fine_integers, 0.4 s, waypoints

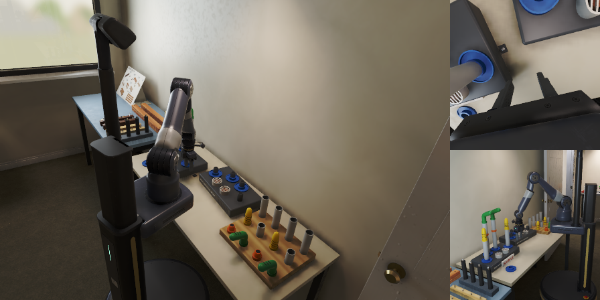R 435 216 120, 2 -1 -100, -29 -96 0, 52. Base. Camera -616 -822 1085, 70 52 -49, 63 -77 8
43526,21574,11972,31022,-4579,291,5174,0,0,0

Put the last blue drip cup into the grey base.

37472,34018,9671,31101,-3766,379,5174,12,5,2
